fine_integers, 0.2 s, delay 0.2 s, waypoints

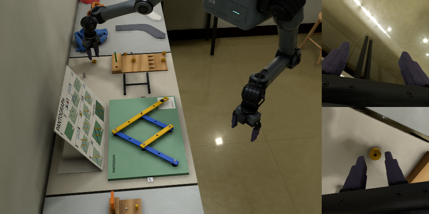R 361 -701 48, 0 0 -100, -100 5 0, 36. L 242 308 128, 0 0 -100, 0 100 0, 94. Base. Camera 1185 871 1220, -48 -56 -67, -76 65 0
36120,-70084,4760,21682,-22733,35,3626,24198,30830,12816,2,-31413,-3,9400,0,0,0

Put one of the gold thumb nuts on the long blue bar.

36178,-70124,1689,22361,-22057,-7,3626,24253,30823,12808,1,-31415,0,9400,9,65,2
